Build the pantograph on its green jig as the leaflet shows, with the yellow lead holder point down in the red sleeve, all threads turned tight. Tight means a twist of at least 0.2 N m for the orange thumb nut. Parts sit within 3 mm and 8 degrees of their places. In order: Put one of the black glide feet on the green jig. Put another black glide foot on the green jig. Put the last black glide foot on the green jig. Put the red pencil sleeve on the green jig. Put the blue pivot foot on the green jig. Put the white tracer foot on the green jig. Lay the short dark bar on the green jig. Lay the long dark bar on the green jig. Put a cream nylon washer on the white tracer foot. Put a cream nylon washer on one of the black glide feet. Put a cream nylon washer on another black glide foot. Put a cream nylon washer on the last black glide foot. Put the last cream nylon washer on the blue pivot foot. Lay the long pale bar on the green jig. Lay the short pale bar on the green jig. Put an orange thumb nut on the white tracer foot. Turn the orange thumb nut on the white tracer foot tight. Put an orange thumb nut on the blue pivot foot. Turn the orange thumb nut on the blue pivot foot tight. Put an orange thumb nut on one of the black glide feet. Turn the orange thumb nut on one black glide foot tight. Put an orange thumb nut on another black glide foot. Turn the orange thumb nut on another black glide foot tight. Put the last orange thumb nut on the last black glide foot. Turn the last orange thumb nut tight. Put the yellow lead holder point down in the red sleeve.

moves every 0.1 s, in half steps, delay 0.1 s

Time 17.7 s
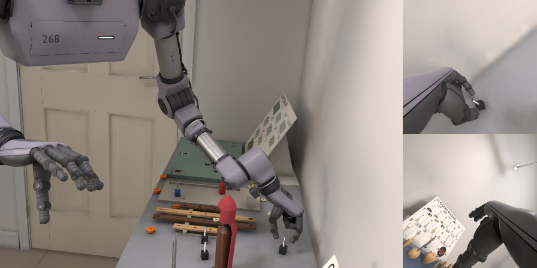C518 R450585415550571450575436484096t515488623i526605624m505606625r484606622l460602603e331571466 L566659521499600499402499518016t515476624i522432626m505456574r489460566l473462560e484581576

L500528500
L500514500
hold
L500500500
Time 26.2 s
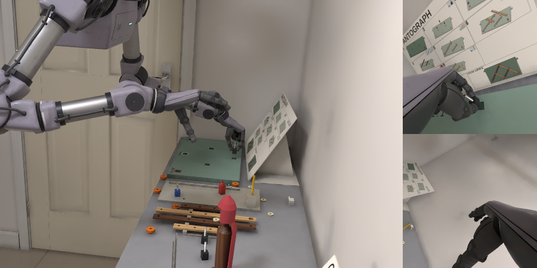C518 R508585537571571501564436542096t515488623i526605624m505606625r484606622l460602603e388571487 L541655687502600499404501471004t514466624i522440625m505455563r488457556l472460550e439586670

L509522506482508523500
L514520508479508524500
L509518504481506520500
L504514502488504513500
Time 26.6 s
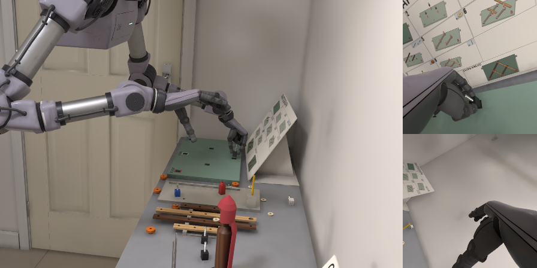C518 R508585537571571501564436542096t515488623i526605624m505606625r484606622l460602603e388571487 L542659688488598487404485476004t514466624i522440625m505455563r488457556l472460550e446585672

L500508500
L500504500
L500504500
L504502502
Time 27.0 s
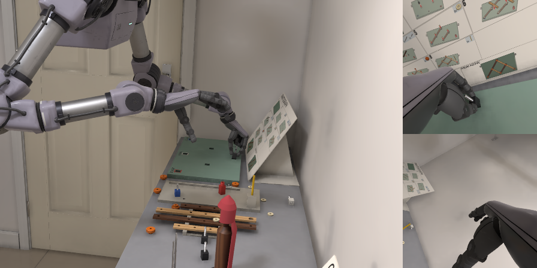C518 R508585537571571501564436542096t515488623i526605624m505606625r484606622l460602603e388571487 L542660688484597484404481478004t514466624i522440625m505455563r488457556l472460550e451584673

L506500502
L505500504
L503500503503500499500
L502500501508500490500
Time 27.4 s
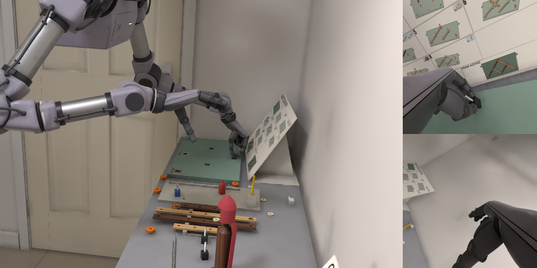C518 R508585537571571501564436542096t515488623i526605624m505606625r484606622l460602603e388571487 L543661688484597484404481478004t514467624i522441625m505455563r488457556l472460550e452584673

L497504497513500484500
L494506493517500479500t506479492i498519492
L494508493518500477500
L494508493512500481500
